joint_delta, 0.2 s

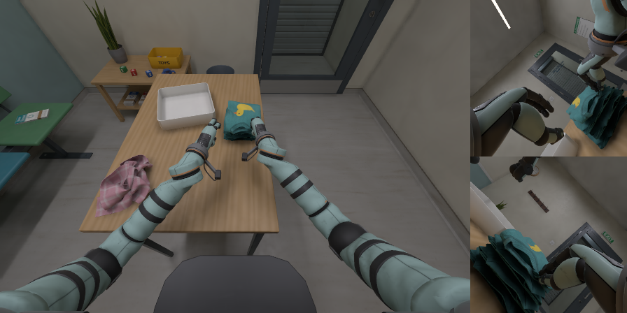R joints 32 12 -29 87 -18 -44 61, 625 -71 899, 67 6 -74, 73 15 67, 0, tips 13 34 105, 19 42 106, 4 42 105. L joints 21 18 -31 109 -16 -42 52, 549 68 947, 75 -14 -64, -60 26 -76, 30, tips 13 -18 104, 18 -61 105, 4 -61 105. Torso joints 271. Base. Head 0 48. Camera 121 0 1389, 59 0 -80, 0 -100 0

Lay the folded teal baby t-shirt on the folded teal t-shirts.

R493498499509498496499500t505536479i496474485m501487492 L500500500500500500500501t500501500i500500500m500500500 B500500500
